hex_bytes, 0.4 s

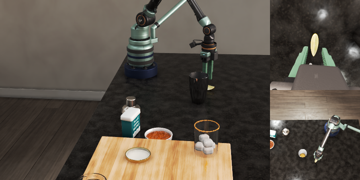R 315 725 1824, 0 100 0, -65 0 -76, 35. Camera 781, -1 39 92, 100 3 0

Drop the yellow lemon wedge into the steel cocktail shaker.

82E7EF9F28107FE7E48ED
